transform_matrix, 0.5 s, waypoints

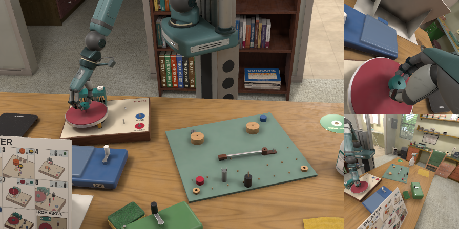R 588 297 130, 0 0 -100, 88 47 0, 28, tips 15 26 124, 24 69 126, 6 69 125. Base. Camera 680 1598 924, -26 -78 -57, -93 36 -6
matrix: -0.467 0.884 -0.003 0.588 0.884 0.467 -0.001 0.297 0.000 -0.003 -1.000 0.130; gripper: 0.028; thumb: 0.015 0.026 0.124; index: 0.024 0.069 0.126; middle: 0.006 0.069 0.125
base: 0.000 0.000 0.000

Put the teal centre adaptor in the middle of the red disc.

matrix: -0.467 0.884 -0.002 0.588 0.884 0.467 -0.001 0.297 0.000 -0.003 -1.000 0.118; gripper: 0.013; thumb: 0.015 0.035 0.122; index: 0.023 0.064 0.125; middle: 0.006 0.065 0.124
base: 0.000 0.000 0.001
